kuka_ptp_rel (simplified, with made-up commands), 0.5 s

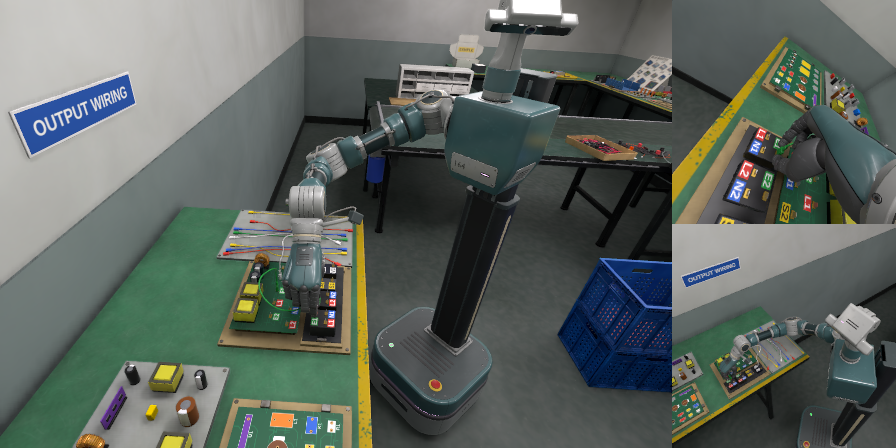R joints 61 27 -62 84 66 -59 4, 619 26 868, -3 12 -99, 70 71 6, 4, tips 15 33 124, 16 60 125, 6 44 77, -10 40 65, -22 39 58. Torso joints 653. Base. Camera 942 457 1425, -55 -64 -54, -78 63 5

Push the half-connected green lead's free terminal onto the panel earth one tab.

PTP_REL {A1 -0.06, A2 0.16, A3 0.13, A4 -0.13, A5 0.22, A6 0.04, A7 -0.36}
GRIP(4.9)
SET_middle({middle_x 0.2, middle_y -0.6, middle_z -1.0})
